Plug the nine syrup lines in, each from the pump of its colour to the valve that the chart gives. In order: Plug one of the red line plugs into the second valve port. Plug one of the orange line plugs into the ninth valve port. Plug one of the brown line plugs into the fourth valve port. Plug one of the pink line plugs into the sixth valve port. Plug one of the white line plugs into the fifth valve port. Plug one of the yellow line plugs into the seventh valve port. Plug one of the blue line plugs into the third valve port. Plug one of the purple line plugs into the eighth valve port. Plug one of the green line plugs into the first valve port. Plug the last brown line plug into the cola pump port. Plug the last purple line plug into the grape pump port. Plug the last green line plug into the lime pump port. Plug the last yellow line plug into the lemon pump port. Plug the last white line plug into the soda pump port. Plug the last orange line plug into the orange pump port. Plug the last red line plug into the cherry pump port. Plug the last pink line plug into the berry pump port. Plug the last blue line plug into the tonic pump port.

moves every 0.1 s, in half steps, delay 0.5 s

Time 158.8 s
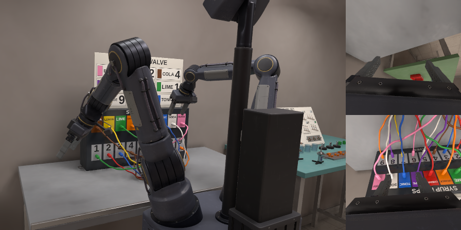C508 R505545598472584546414500448074e592488538 L403574510447585502496500400110e468488449

hold
hold
hold
hold
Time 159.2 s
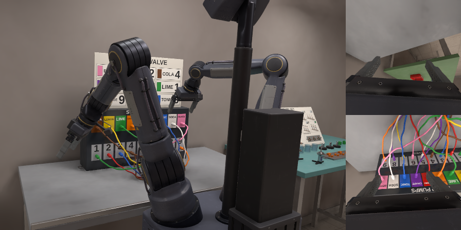C508 R509542592473585546414500448110e596487534 L403574510447585502496500400110e468488449

hold
hold
hold
hold
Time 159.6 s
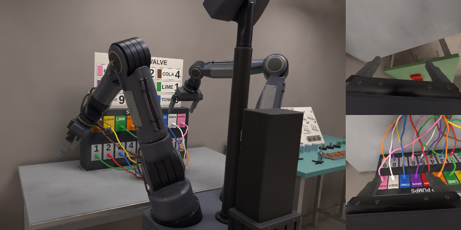C508 R509542592473585545414501448110e596487534 L403574510447585502496500400110e468488449

hold
hold
hold
hold
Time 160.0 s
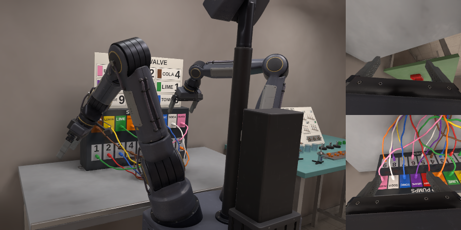C508 R509542592473585545414501448110e596487534 L403574510447585502496500400110e468488449

done
